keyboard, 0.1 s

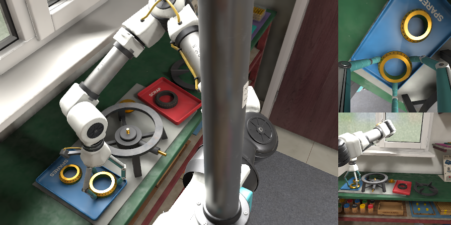R -188 941 575, 1 100 0, 40 0 92, 83, tips 0 -47 199, 42 25 199, -41 24 199. Base. Camera 966, 2 73 69, 100 -2 0

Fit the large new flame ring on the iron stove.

> r13 x15
